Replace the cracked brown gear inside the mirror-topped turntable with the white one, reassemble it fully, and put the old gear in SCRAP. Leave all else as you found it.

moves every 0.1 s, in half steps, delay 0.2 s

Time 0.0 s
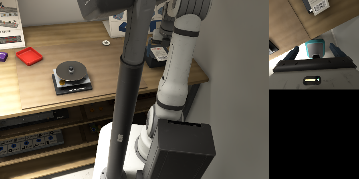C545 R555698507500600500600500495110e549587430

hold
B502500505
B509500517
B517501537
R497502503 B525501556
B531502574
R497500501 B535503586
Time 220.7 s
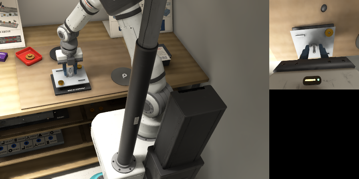C545 R451724497500600501594500534035e500596458

R470482585500500500540
R467492593500500500534
R464500594500500500538
R464506594
R466510594502500501528
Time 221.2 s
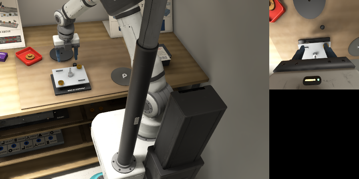C545 R444719517501600500594500534078e495603468

R466514594
R465518592
R465524592
R469530589
R470538581
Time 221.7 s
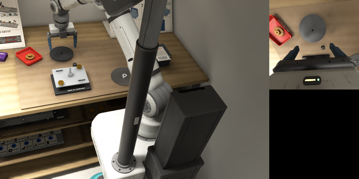C545 R435722542500600500594500534110e488620484

R476546568
R484546541
R493536516
R498518504
hold
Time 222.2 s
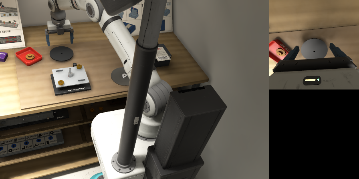C545 R428733559501600500594499534110e482637494

hold
R501500498
hold
hold
hold
R498514499
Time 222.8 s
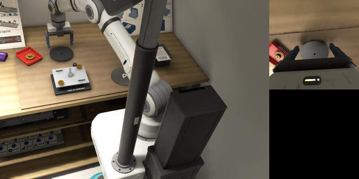C545 R428735559500600501594500534110e482638494

R498528499
R499530497
R500522496
R502512490
R504508486
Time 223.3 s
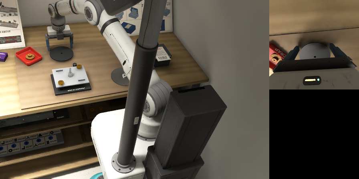C545 R428740559500600501594500534110e481640495

R504502491
hold
hold
R501500498498500499482
hold
hold
